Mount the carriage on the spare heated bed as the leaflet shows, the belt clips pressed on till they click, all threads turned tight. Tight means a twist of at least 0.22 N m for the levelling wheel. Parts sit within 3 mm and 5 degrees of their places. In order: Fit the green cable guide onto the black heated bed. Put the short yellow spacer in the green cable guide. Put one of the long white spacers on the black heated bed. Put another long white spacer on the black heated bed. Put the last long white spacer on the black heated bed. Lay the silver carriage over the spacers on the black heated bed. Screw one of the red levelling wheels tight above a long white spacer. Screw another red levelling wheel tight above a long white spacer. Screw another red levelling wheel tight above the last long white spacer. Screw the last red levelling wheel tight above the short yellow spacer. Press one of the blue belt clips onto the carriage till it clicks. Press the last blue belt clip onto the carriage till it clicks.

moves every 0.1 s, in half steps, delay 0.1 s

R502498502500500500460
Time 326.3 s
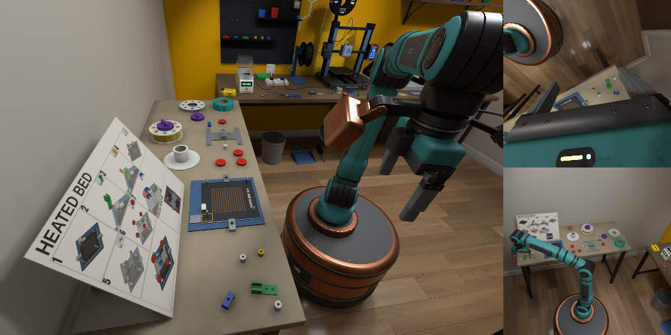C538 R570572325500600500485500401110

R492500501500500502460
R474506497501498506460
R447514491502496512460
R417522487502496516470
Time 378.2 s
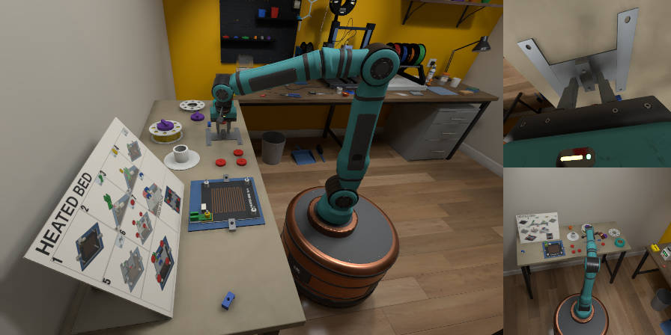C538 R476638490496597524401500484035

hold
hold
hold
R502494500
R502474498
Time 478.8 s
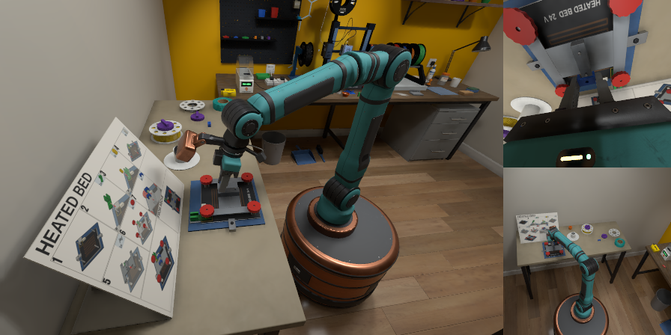C538 R484626384476597496515499401030

R500508502500498500500
R502510502
R502510502
R502510502
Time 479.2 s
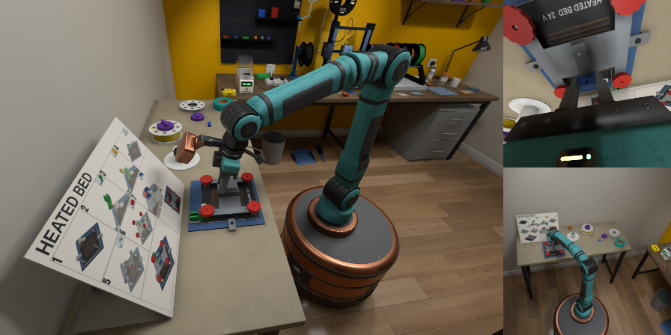C538 R484627384477597496516499401030

R502510500
R502510500
R502510500
hold
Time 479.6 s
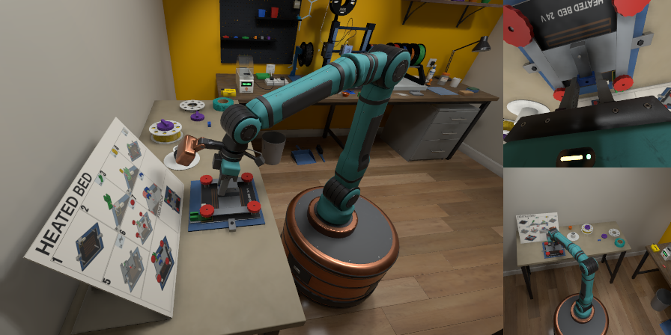C538 R484629384477597496516499401030

hold
R502500502
hold
hold
hold
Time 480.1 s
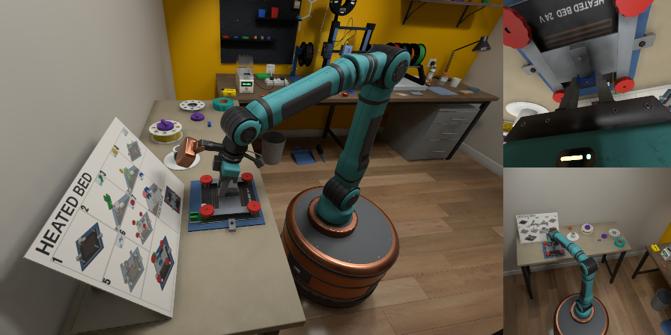C538 R484631384476597496516499401030

R502500502
R502504502
R502508502
R502514500
R502518500
R502522500
R502526502
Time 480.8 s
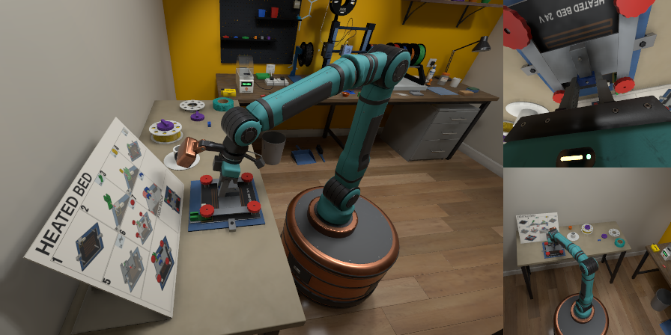C538 R484631384476597495516499401030

R502530502
R502536502
R502540502
R502498500500500500500
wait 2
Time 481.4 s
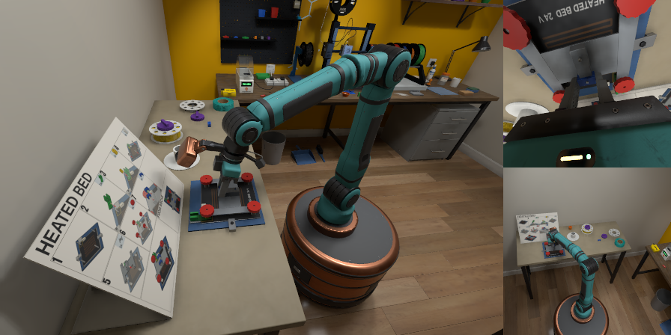C538 R484631384475597495516499401030

R502498500500500500500
hold
hold
R502496502
R502494502
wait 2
R502494502502500498510
R502494502502500498509
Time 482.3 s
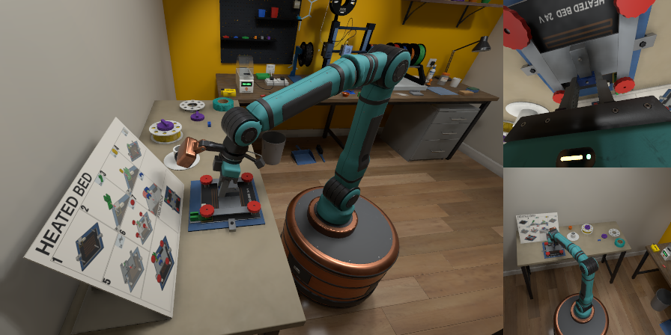C538 R484631384476597495516499401030

hold
R502498500500500500500
R504484503
R503462504
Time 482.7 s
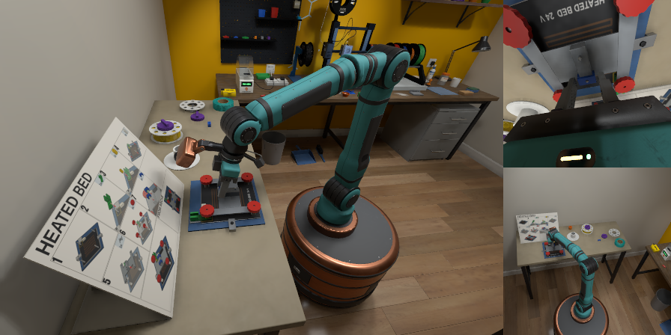C538 R484631384477597496516500401039

R499444524500500502506
R490438557
R481448598
R476466632500500502500
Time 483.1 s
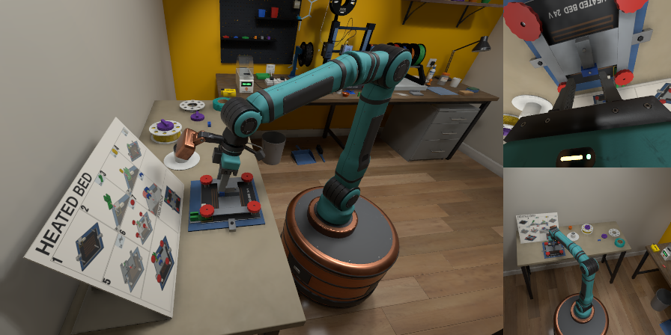C538 R483624387476597496516500401045

R471484654
R470494663499500504500
R470498665
R470496667501500504500
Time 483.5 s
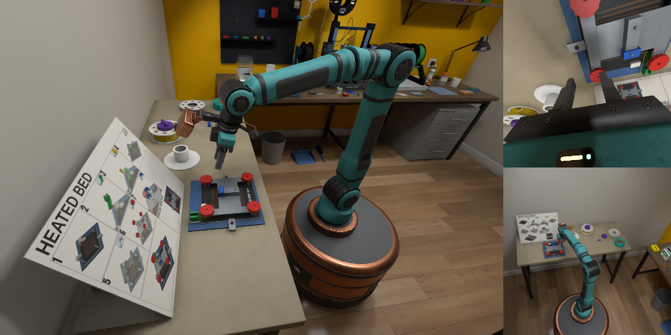C538 R478620410475597495516499401045

R470496667501500504500
R469498669501500504500
R469500669
R469500669501500504500
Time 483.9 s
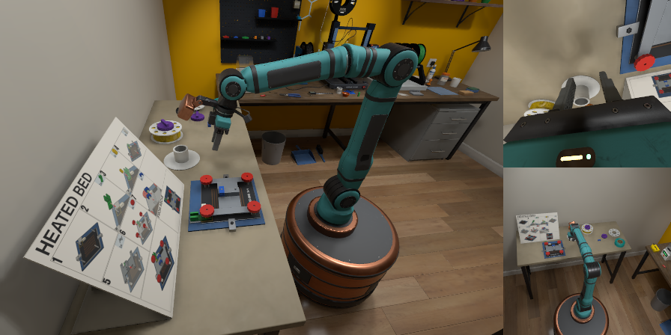C538 R472620437473596495516499401045

R468498667
R468498667501500504500
R468498667
R469498669501500504500
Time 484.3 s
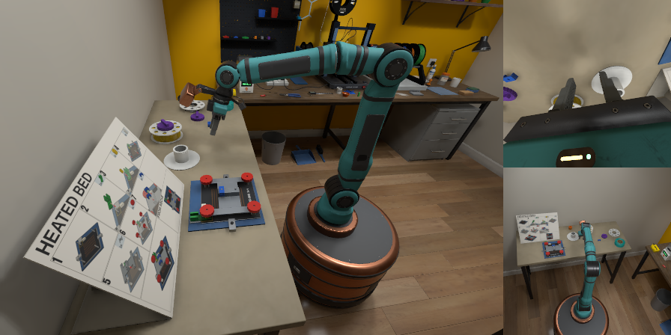C538 R467620464472596495516499401045

R470498667
R470498667501500504500
R469506659
R470516649501500504500
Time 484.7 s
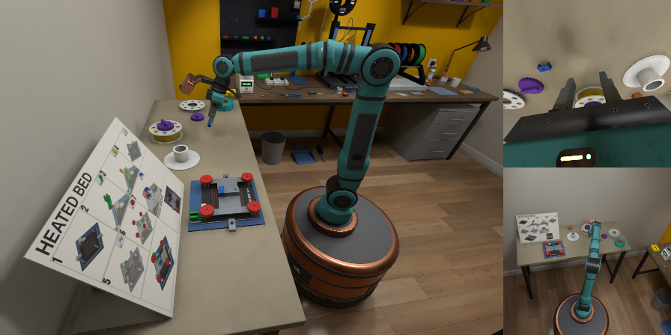C538 R462620488470595494517499401045

R478534618
R485548579
R492550541
R498542516
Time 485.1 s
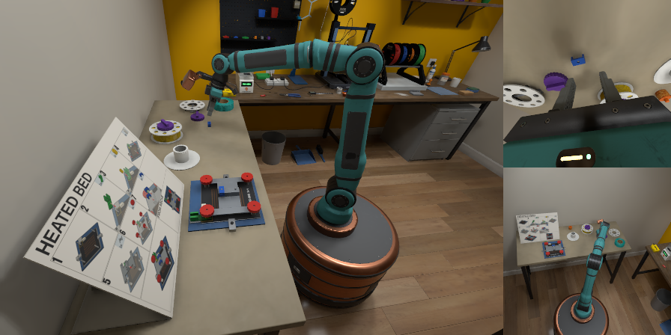C538 R457623511469595494517499401045

R499526504
hold
hold
hold
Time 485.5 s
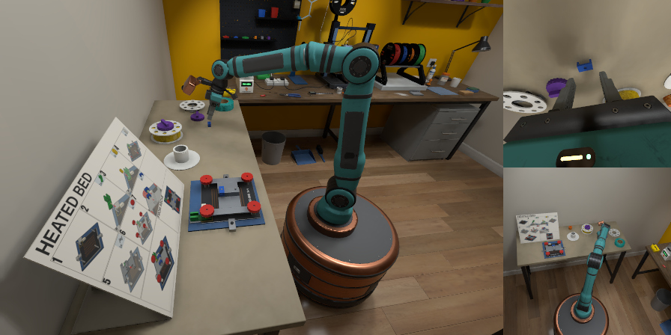C538 R456630514468595494517500401045

R502498498
hold
hold
hold
R501498496
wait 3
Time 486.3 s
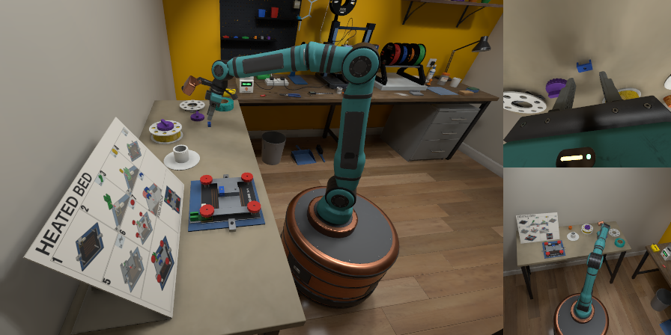C538 R456630514468595495517500401045

hold
R500520500
R498540502
R498554502
R498552500
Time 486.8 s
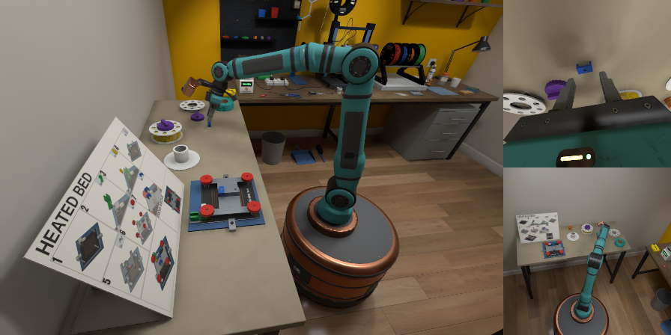C538 R456633514468595495517500401045

R500534498
R502518498500500500478
hold
hold
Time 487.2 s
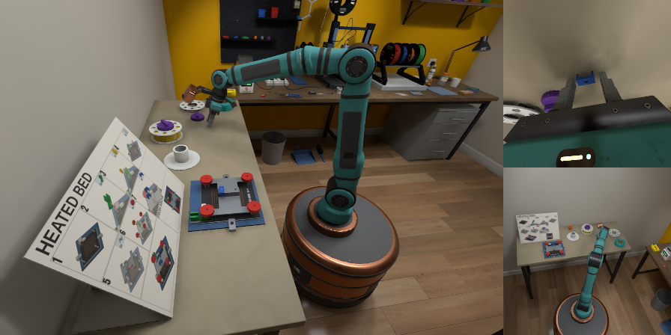C538 R455640514468595495517500401037

hold
R500494498
R503476496
R506454487502500500490
R517446450
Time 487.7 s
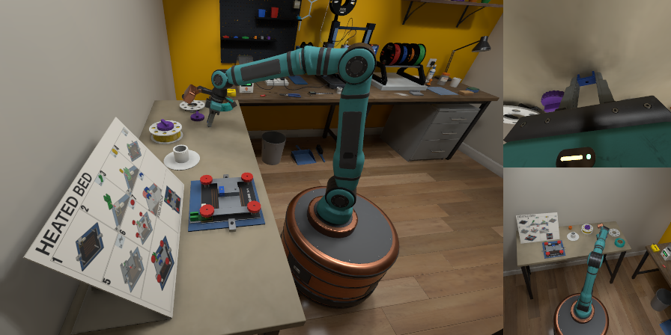C538 R455640514468595495517500401030

R529452407
R540464366
R547474347
R550480337
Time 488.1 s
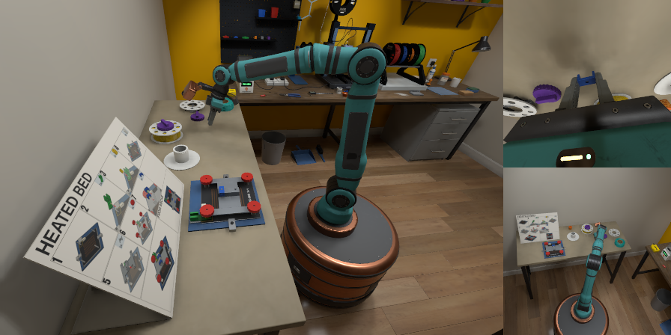C538 R459632502468595496517501401030

R550482335
R550484333
R550482333
R550482333
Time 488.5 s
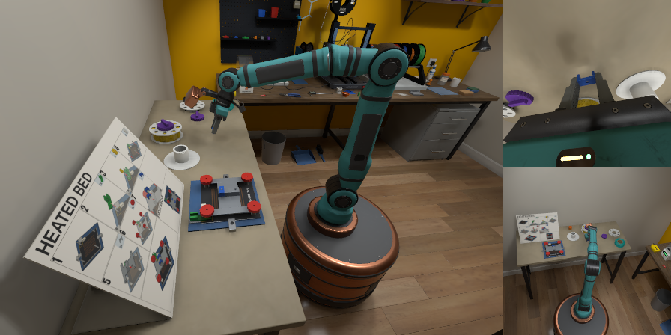C538 R467629476468595496516502401030

R550482333
R550484333
R550484333
R550484333
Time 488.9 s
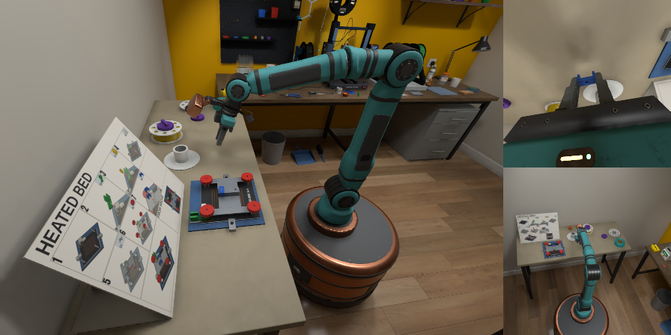C538 R475627449468595496516502401030

R550482333
R550482333
R550482333
R550484333496500499500
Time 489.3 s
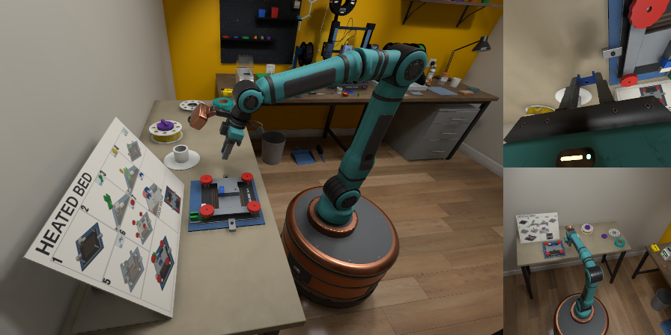C538 R483624425468595496516502401030

R550484339
R545488357
R536494382498500500500
R525508421
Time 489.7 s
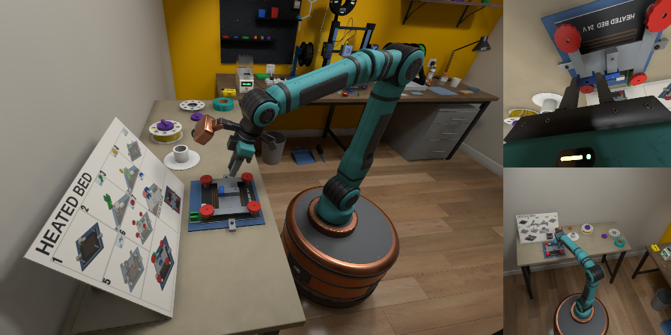C538 R492622396468595496516501401030

R514520457
R506522483
hold
hold
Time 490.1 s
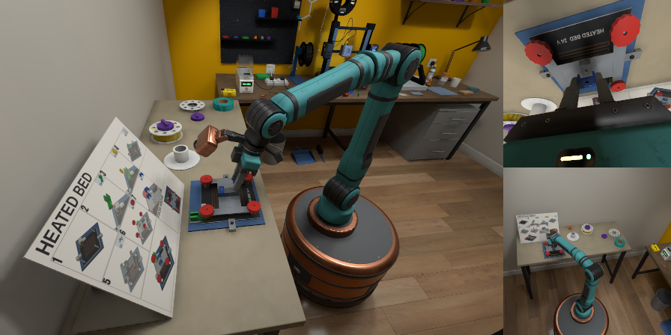C538 R495624386468595495516500401030

hold
R502498502
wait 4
R501498504
hold
hold
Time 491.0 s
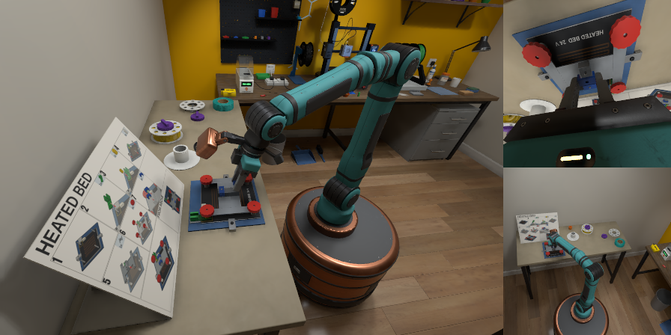C538 R495625385468595495516500401030

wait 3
R502500500
R502504500
R502508502
R502510502
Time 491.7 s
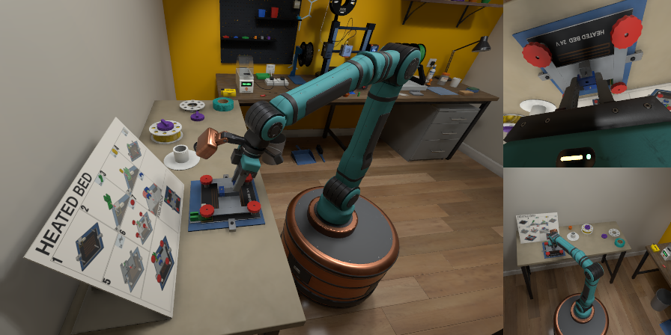C538 R495626386468595495516500401030

R504510503
R504510501
R504510501
R502510502
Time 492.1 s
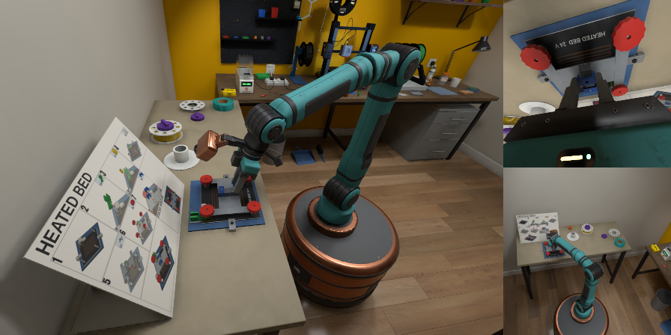C538 R495628386468595495516500401030

R502512502
R502498502
hold
hold
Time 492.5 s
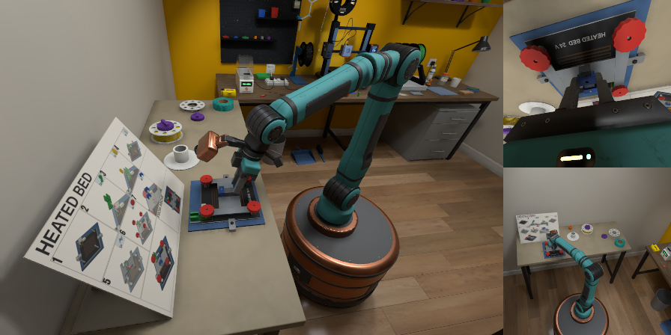C538 R495628386468595495516500401030

hold
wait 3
R502498502500500502500
hold
R500500502
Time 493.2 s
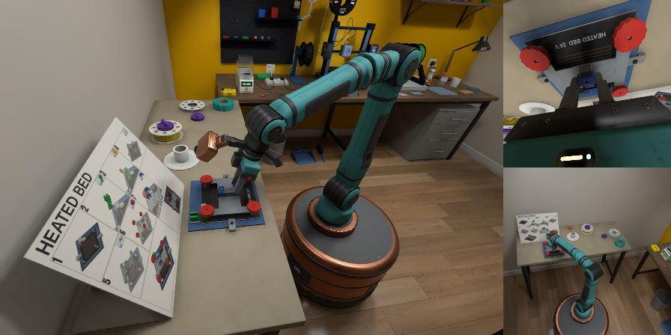C538 R495628386468595495516500401030

hold
R500498500
R502498498
R504496499
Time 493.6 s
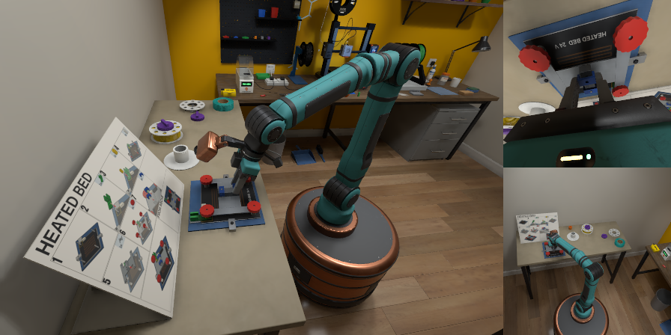C538 R495628386467594495516500401030

hold
R506496501
R506498503
R504502503
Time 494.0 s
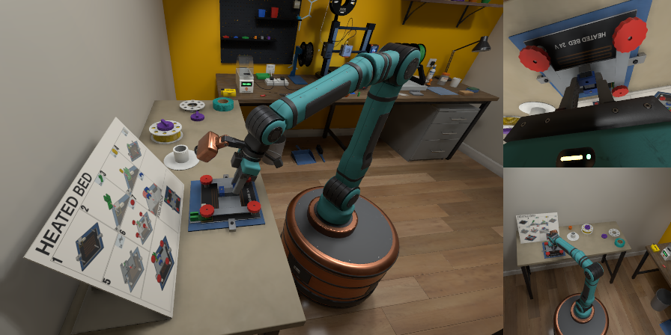C538 R495628386467594495516501401030

R502506502
R500508502
R500506502
hold
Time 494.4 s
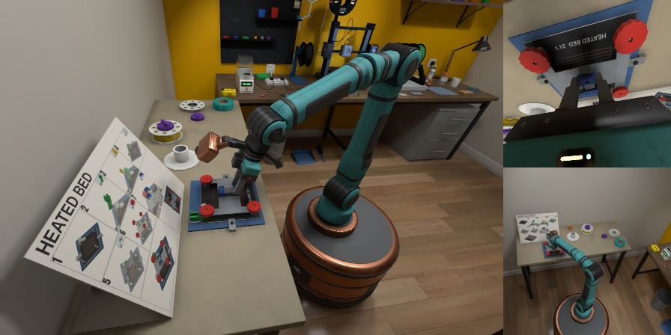C538 R495629386467594495516500401030

hold
R500508500
hold
R500510500
R498510500
R498512502
R498516502
R498518502
R502498500500500500500
R500498500
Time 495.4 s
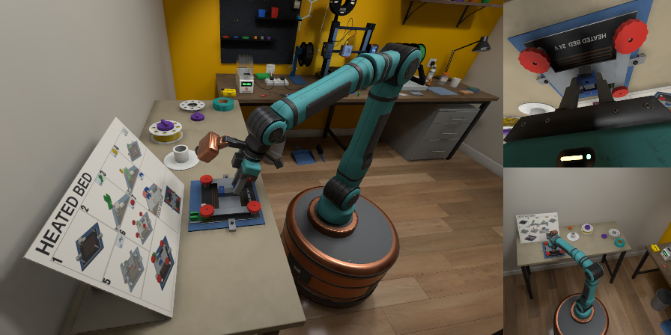C538 R495629386467594494516500401030

hold
hold
hold
hold
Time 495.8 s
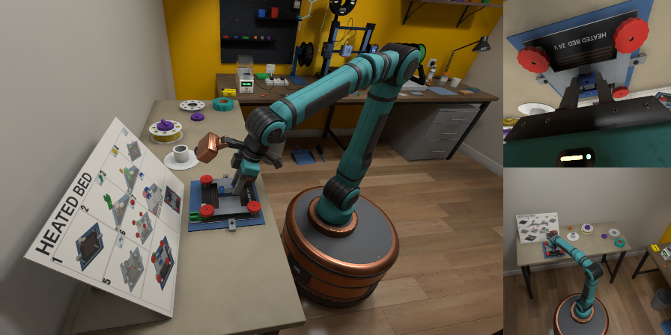C538 R495629386467594495516500401030

hold
R502498502498502498500
R503498504
R501500504
R499500504500500500500
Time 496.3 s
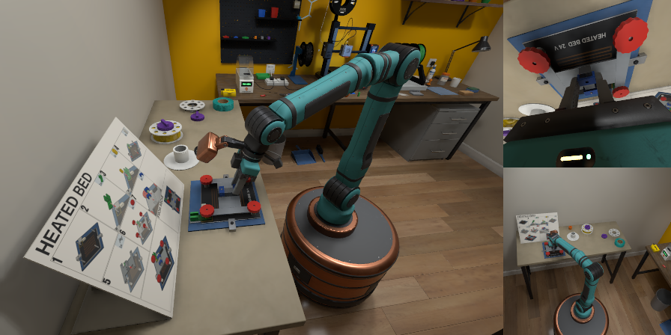C538 R495629386468595494516499401030

R498500502
R498498500
R500498498
R503498496
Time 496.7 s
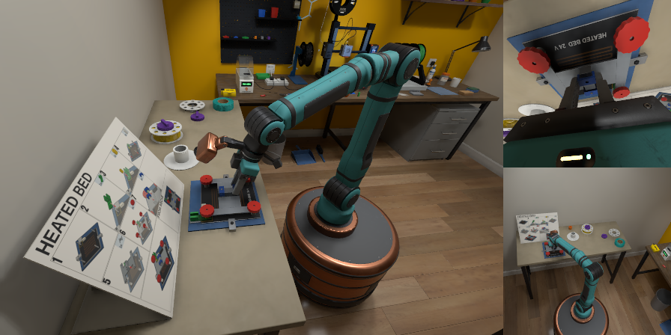C538 R495630386468595494516499401030

hold
R504498501
hold
R502502502
hold
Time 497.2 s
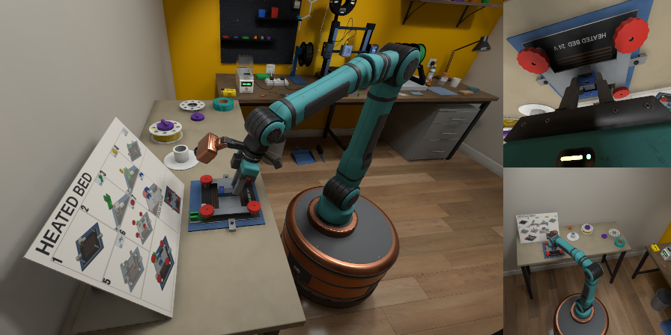C538 R495630386468595495516500401030

hold
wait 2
R502500500
R502504500
R502508500
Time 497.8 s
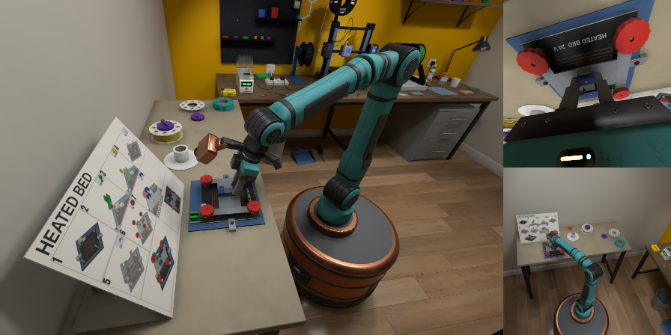C538 R495630386468595495516500401030

R502512500
R502516500
R502520502
R502526502
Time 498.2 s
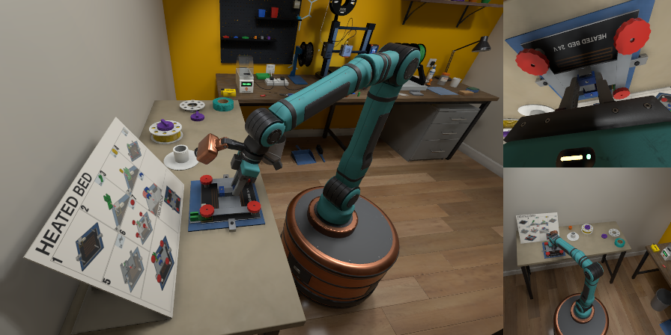C538 R495630386467594494516499401030

R502530502
R502534500
R502538500
R502498500500500500500
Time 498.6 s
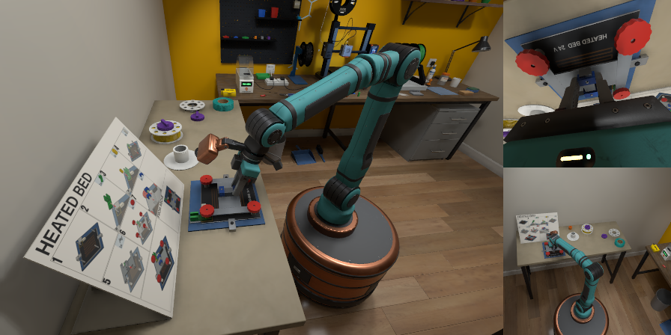C538 R495631386467594494516499401030

R502498500500500498500
hold
hold
hold
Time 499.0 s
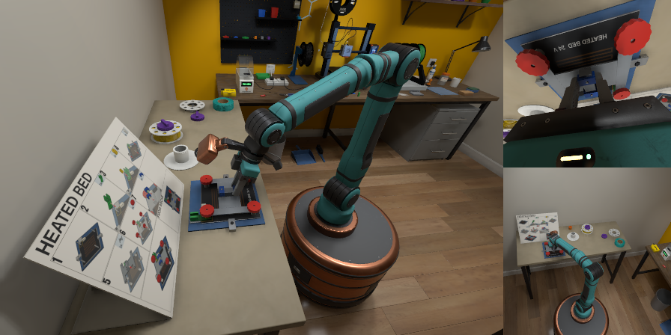C538 R495631386467594494516499401030

hold
hold
R502496500
R502494500
hold
R502494500500500500500
hold
hold
R502498502
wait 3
R502498500500500500510
R502498500500500500509
hold
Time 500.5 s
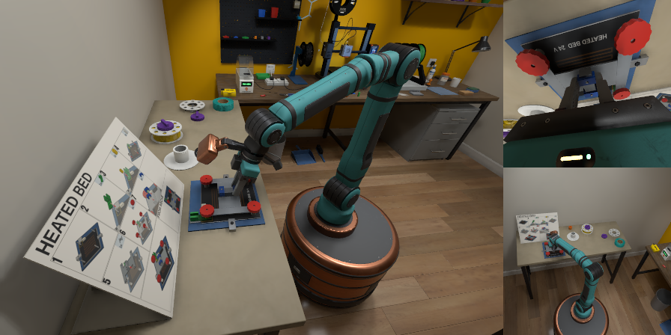C538 R495631386468594494516499401030

hold
R502494502
R502478502
R504458503
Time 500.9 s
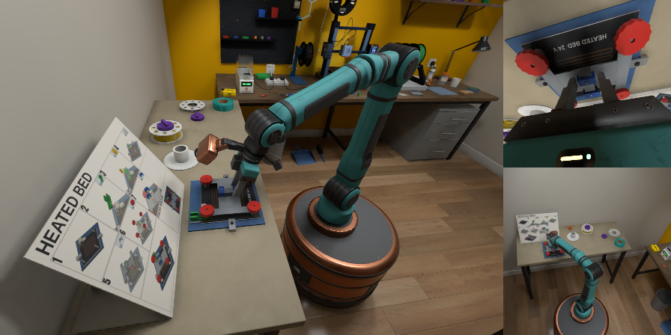C538 R495631386468594494516500401039

R510432501
R518412502500500500540
R541406508500500500540
R567408511500500500530
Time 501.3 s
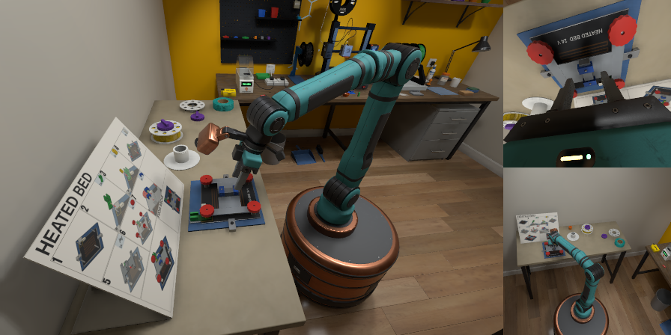C538 R496620386468594495516500401060

R591424516
R601442515
R593460514
R577472512
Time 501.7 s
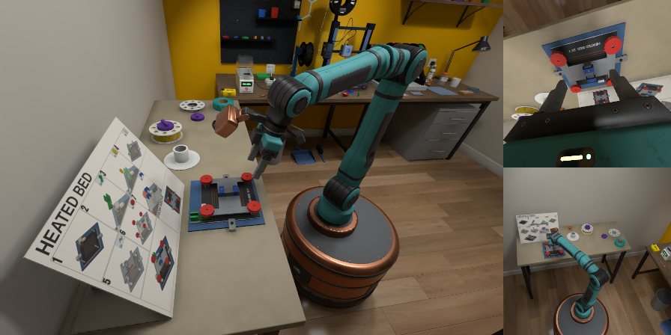C538 R510608388467594495516500401079

R555482509
R535488507
R520492505
hold
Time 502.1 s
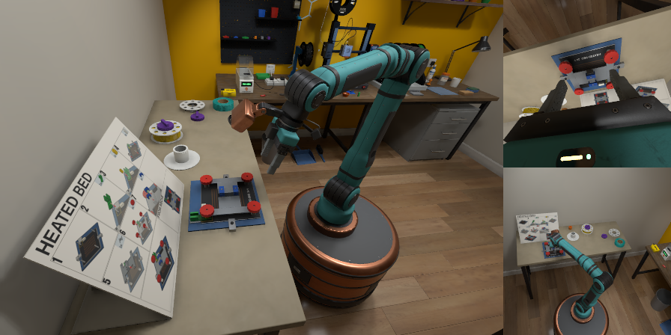C538 R518606390467594494516500401079

R506496501
hold
hold
hold
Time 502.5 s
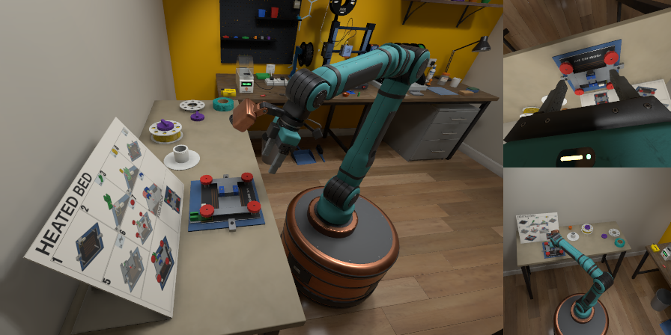C538 R519605390468594495516500401079

hold
hold
hold
hold
